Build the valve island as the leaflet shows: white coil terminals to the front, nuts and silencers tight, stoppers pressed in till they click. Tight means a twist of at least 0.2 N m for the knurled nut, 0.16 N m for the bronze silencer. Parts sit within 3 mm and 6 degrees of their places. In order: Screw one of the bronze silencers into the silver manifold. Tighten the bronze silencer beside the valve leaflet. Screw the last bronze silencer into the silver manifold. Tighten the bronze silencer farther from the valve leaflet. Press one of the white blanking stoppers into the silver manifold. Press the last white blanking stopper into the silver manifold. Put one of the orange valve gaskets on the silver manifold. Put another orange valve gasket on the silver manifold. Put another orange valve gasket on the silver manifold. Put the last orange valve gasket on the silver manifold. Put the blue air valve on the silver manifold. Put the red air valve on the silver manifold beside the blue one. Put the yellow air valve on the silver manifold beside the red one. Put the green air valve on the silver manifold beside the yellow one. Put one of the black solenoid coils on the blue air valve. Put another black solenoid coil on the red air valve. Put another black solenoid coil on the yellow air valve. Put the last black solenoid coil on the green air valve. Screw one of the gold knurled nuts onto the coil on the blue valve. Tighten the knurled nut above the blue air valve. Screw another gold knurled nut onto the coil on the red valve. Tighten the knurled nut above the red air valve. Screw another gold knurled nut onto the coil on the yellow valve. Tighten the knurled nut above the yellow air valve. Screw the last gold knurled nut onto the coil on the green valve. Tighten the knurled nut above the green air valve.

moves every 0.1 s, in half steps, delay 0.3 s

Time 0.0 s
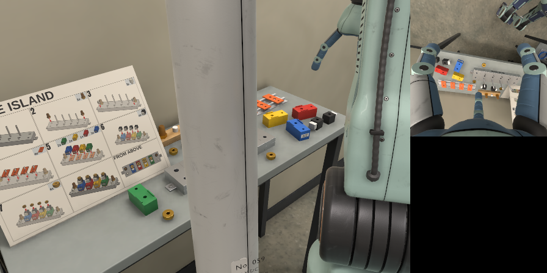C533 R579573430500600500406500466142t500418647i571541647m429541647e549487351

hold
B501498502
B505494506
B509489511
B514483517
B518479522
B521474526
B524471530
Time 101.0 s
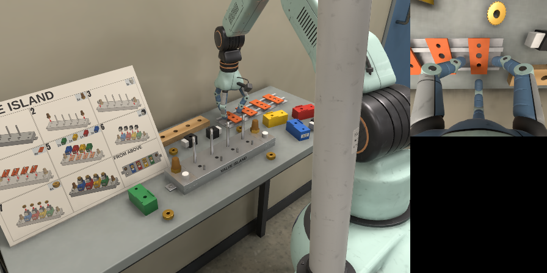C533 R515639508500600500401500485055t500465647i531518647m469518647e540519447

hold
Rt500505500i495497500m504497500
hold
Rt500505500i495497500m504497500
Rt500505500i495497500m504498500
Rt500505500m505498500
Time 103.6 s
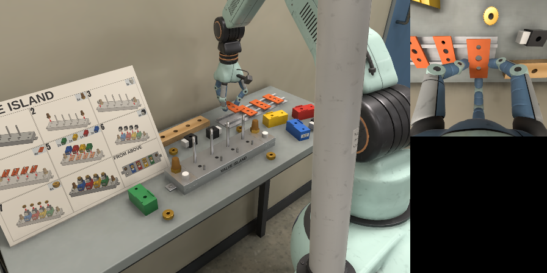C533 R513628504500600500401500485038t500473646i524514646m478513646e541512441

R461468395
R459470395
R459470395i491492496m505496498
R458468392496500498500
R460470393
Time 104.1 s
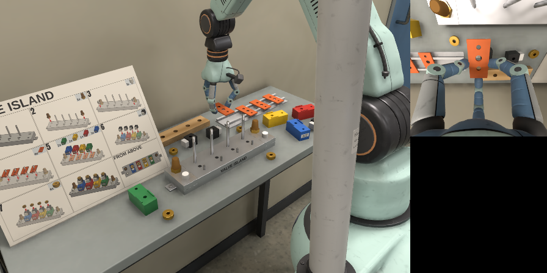C533 R503618477500600500401500485038t500473646i524514646m478513646e541499422

R461472395
R460476397
R460484402
R470502424
R482518453
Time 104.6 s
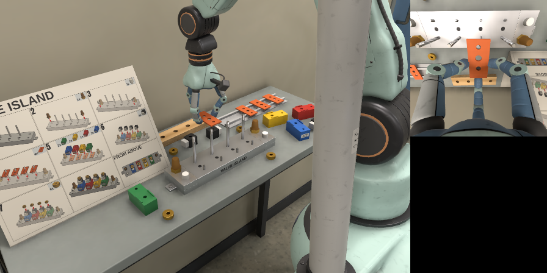C533 R492610448501600500401501485038t500472646i524513646m478512646e544491407

R490522478496500498500
R496518494
R498512499
R500504500
hold
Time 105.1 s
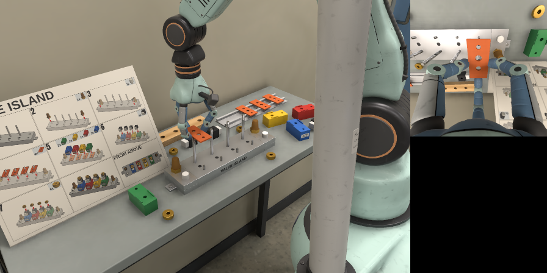C533 R487613436502600499401502485038t500472646i524513646m478512646e541491404

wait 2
R500504500502498501500
R502506501t500508497i492491496m505498498
R500508500
R500508500
R500508500
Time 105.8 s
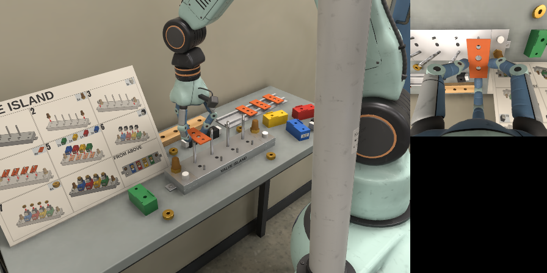C533 R487614436502600499401501484038t500472646i524513646m478512646e541492404

R500510500
R500514500
R500516500
R500516500
R500514500
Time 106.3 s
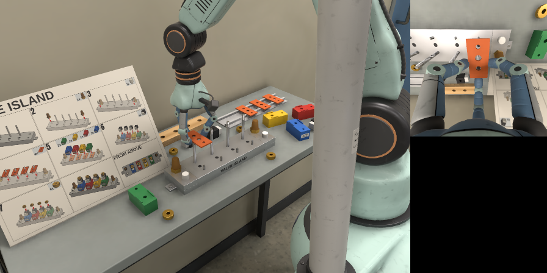C533 R487616436502600499401502484037t500472646i524513646m478513645e539493406

R500510500
R500506500
R500506500i491493496m503497499
hold
hold
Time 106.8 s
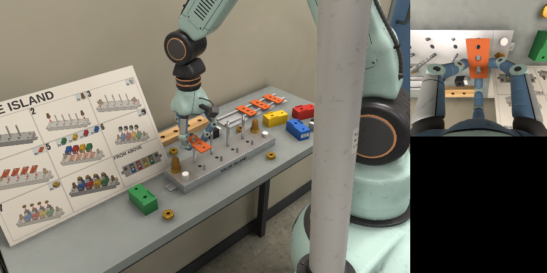C533 R487620437502600499401501484037t500472646i524513646m478513645e537494407

hold
R500508500
R500518500
R500528500
R500536500
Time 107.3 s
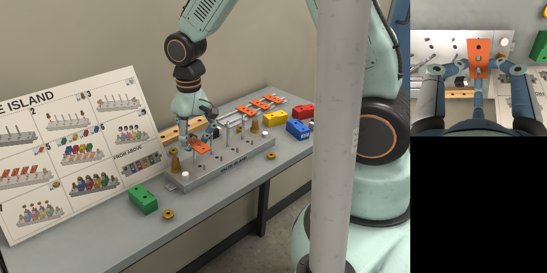C533 R487621437502600499401501484038t500473646i524513646m477512646e537494407

R500538500
R500534500
R500524500i492491496m504498499
R502518501
R502516501
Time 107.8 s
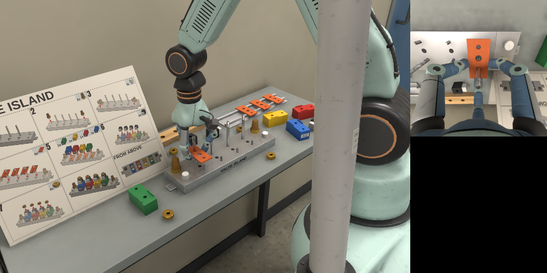C533 R487630437502600499401502484038t500473646i524513646m477512646e531498411

R500514500
R500510500
hold
R500502500
hold
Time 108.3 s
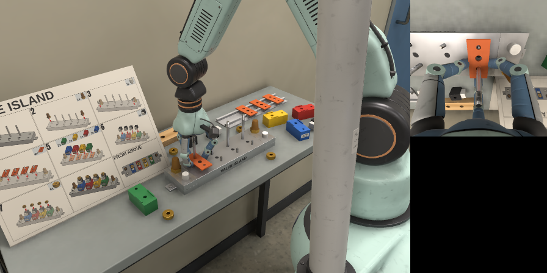C533 R487634437502600499401502484038t500473646i524513646m477513646e529500412

hold
Rt500504499i496496499m502499500
Rt500501500i499500500m500501500
Rt500498500i502501500m498501500
Rt500496500i504502500m496502500
Rt500495500i506503500m494503500
Rt500495500i506503500m493504501
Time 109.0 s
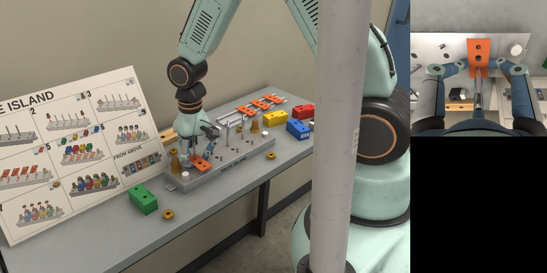C533 R487635437501600499401501484040t500471646i524514646m477513646e529500412

Rt500498500i506503501
R500500500t500499500i505503501m498502501
Rm500501500
hold
hold
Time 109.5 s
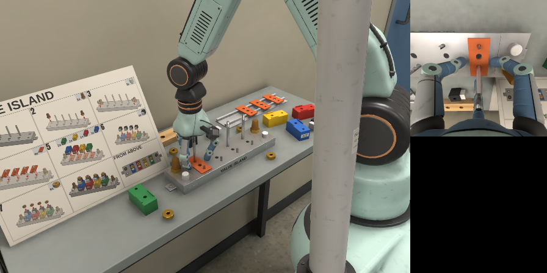C533 R487635437502600499401501484054t500466646i531518646m470517647e529500412

R500482500
R500460500
R500430500i499499500
R500410500i498499500
R502414501
R503430508500500500500i498499500
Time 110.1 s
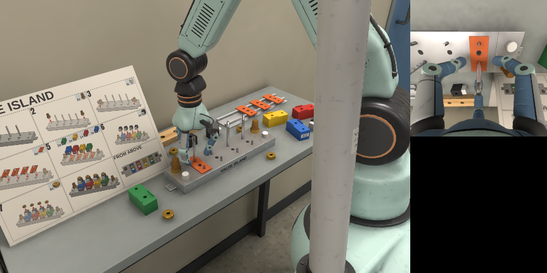C533 R487626437501600499401501484055t500466646i532519647m470517646e534496409

R516456533
R530480561
R541500586500500500500
R549512602
R551518608
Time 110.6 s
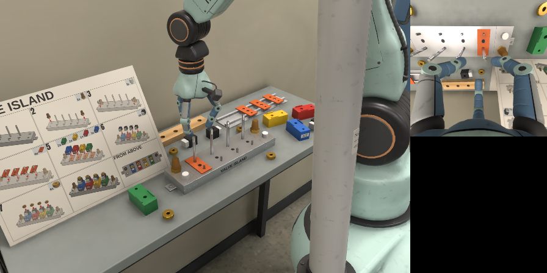C533 R491610444501600499401501484053t500466646i530517647m470517646e544491405

R553522608
R552522606502500501500
R554522607
R554522607
R552522606
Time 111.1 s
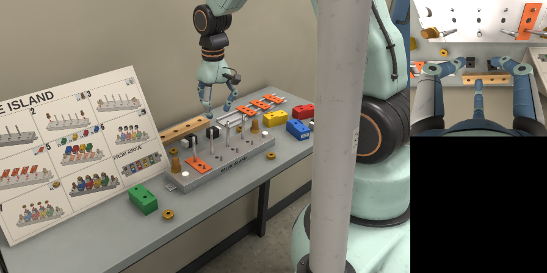C533 R505614472500600499401500484053t500466646i530517647m470517646e544496418

R553522608
R553524608
R551528603
R547534597
R535540574504502500500
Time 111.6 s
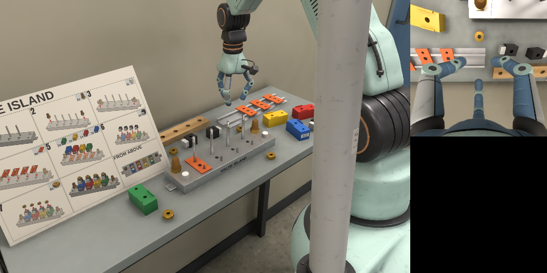C533 R520620502500600499401500484053t500466646i530517647m470517646e545507437

R521542546
R510536522
R504526506
R500512500
hold
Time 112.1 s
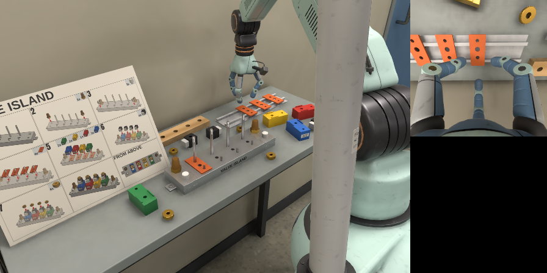C533 R528630519500600500401500485053t500466646i530517647m470517646e547519450

hold
hold
hold
R501514498
R501526498
R501532498
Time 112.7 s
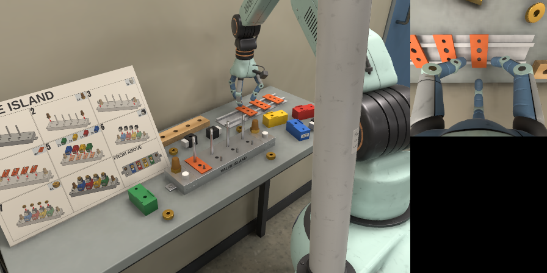C533 R528632519500600500401500485053t500466646i530517647m470517646e547519450

R500534500
R500528500
R500516500
R500508500
hold
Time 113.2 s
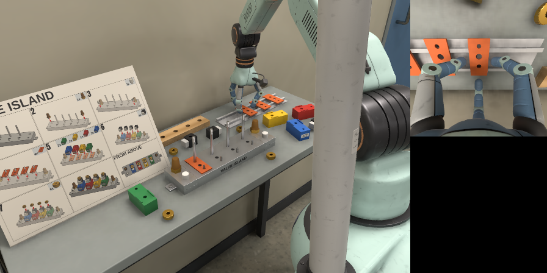C533 R528640519500600500401500485053t500466646i530517647m470517646e546523453

hold
Rt500505500i495497500m504497500
hold
Rt500505500i495497500m504498500
Rt500505500i496498500m504498500
Rt500501500i498499499m501499500
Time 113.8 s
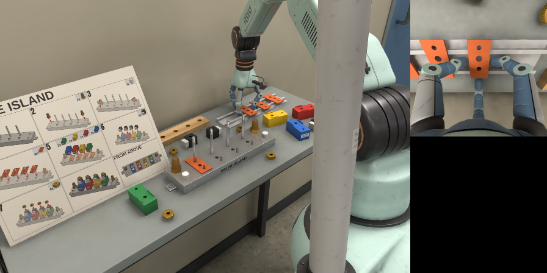C533 R528641519500600500401500485048t500468646i528516647m472516646e546523453

Rt500503498i494496497m505497498
Rt500506497i490493495m509495496
Rt500507498i491494497
Rt500507498m507496498
R498498499i492494497m506497498
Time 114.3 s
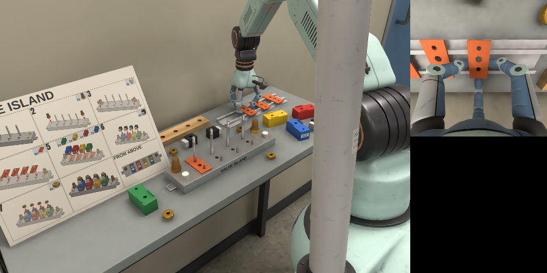C533 R528641519500600500401500485039t500472646i523514646m476513646e546523453

R498494499
R500486500
R502476501
R500472500
R500474500
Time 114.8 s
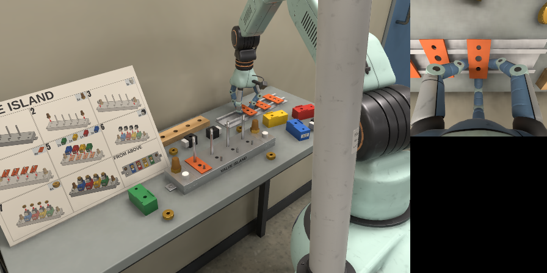C533 R528640519500600500401500485038t500472646i523514646m478513645e546523452

R500486500
Ri492493497
R500500500
hold
R500496500
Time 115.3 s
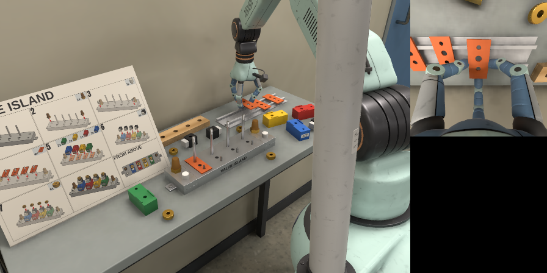C533 R528634519500600500401500485038t500472646i523514646m478513645e547520451

R500482500
R498464495
R490454474
R478452446498500499500t500507498i492492497
R466456419
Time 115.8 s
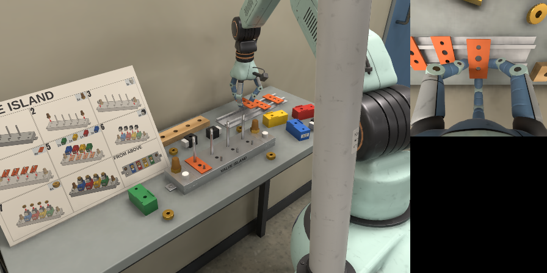C533 R528631519500600501401500485038t500472646i523514646m478513645e547518449

R459464399498498499500
R457468389
R455470388i492493496m504497499
R455472388496500498500
R455472388496498498500
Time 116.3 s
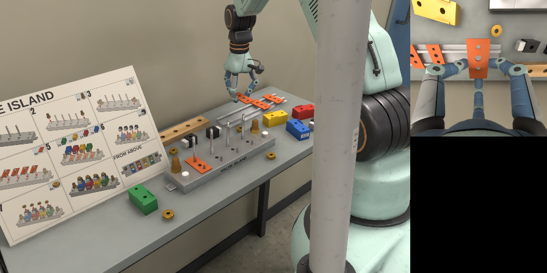C533 R520620499501600500401501484038t500472646i524513647m478513645e546503432

R455472388
R455474388
R455478393496500498500
R457484398
R467502420498498499500
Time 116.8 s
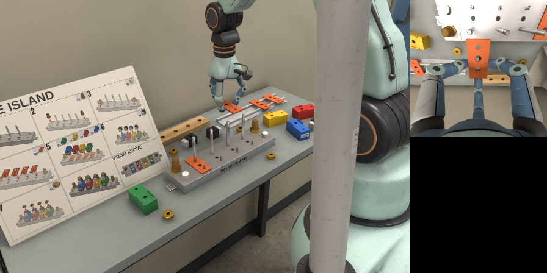C533 R507612468502600500401502483038t500472646i523513646m478512646e547492412

R479518445
R488524473
R497520492
R500512500
R500504500
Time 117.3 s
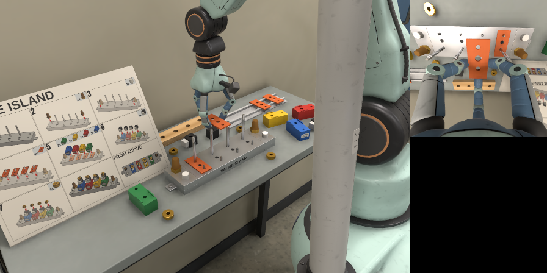C533 R499612446503600500402503482038t500472646i523513646m478512646e546490405

hold
hold
hold
R500504500498502499500
R500506500t500508497i493492496m504497499
R500506500500502500500
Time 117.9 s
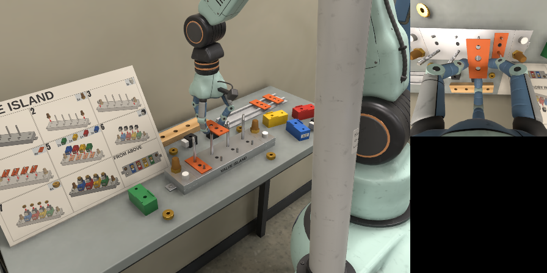C533 R498614446502600499402502482038t500472646i523513646m478512646e545491406

R500506500
R500510500
R500512500
R500514500
R500514500
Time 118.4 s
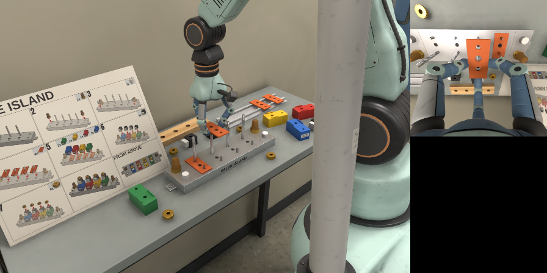C533 R498616446503600499401502484038t500472646i524513646m477512646e544491407

R500514500
R500512500
R500510500
R500508500
R500506500
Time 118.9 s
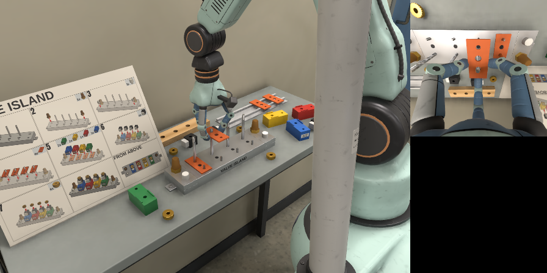C533 R498620446503600499401502483038t500472646i524513646m477512646e542493409

hold
Rt500507498i493491497m503500499
hold
R500502500
R500510500
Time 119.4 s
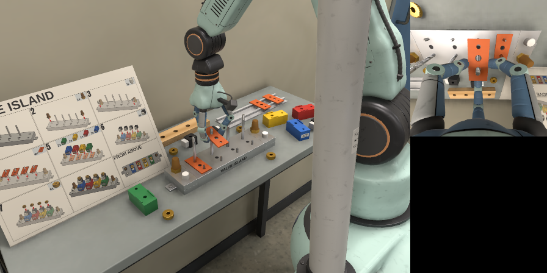C533 R498621446503600499401502483035t500472646i523513646m480510645e541493410

R500518500m500499499
R500528500m503498498
R500536500m500500499
R500538500
R500534500
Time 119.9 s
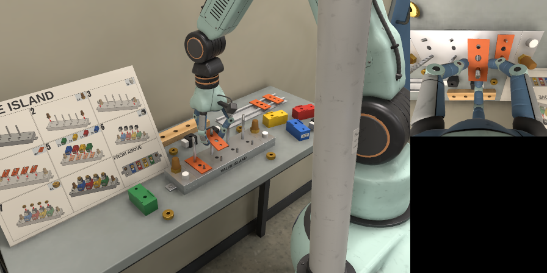C533 R498625446503600499401502483034t500472646i523513646m482510644e539495411

R500528500i493492497m502499500
R500518500
R500514500i494492497m501499500
R500512500t500508498i492498498m504498499
R500510500t500507498m503498499
